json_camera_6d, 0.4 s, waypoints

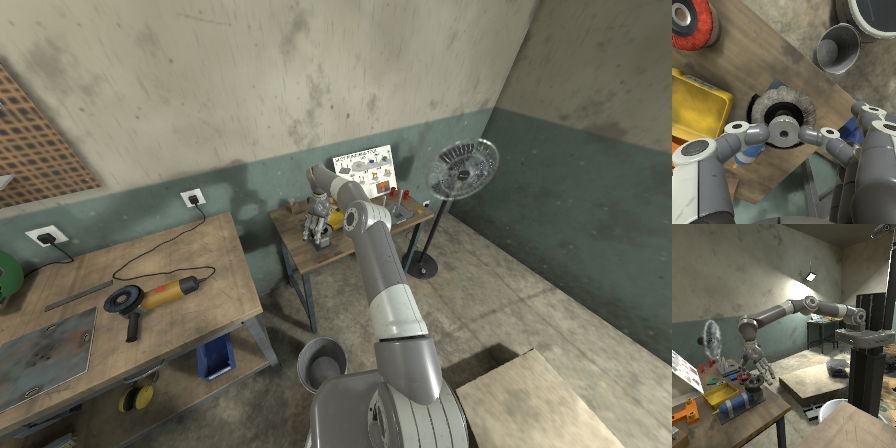R -69 11 1081, 0 74 68, -45 60 -66, 33, tips 0 -29 157, 30 95 176, 0 27 160, -30 101 174. Base. Head -8 43. Camera 876, 0 -74 -68
{"arm": {"position": [-0.069, 0.011, 1.081], "rotation": [0.892, 0.305, -0.335, -0.453, 0.604, -0.656], "gripper": 0.033, "thumb": [0.000, -0.029, 0.157], "index": [0.030, 0.095, 0.176], "middle": [0.000, 0.027, 0.160], "ring": [-0.030, 0.101, 0.174]}, "base": [0.000, 0.000, 0.000], "head": [-0.148, 0.742]}

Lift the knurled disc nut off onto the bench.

{"arm": {"position": [-0.070, -0.003, 1.067], "rotation": [0.878, 0.325, -0.352, -0.479, 0.594, -0.647], "gripper": 0.018, "thumb": [0.000, -0.022, 0.154], "index": [0.030, 0.095, 0.176], "middle": [0.000, 0.015, 0.155], "ring": [-0.030, 0.108, 0.170]}, "base": [0.000, 0.000, 0.000], "head": [-0.146, 0.742]}
